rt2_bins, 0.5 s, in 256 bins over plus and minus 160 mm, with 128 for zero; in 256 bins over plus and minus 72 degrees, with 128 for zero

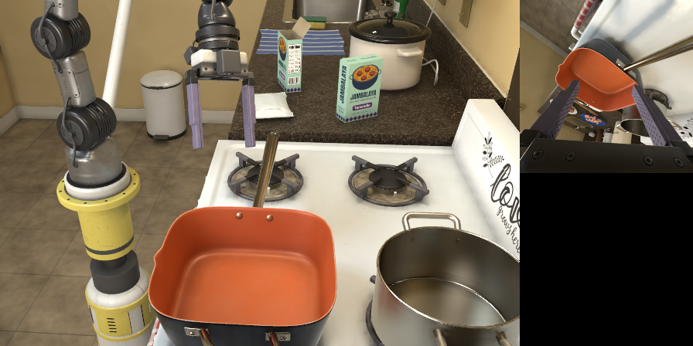R 317 -218 218, 10 -51 -86, 82 53 -22, 80. Camera 431 -945 595, -7 86 -51, 100 8 -1

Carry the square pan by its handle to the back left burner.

0 149 137 110 134 186 206 0
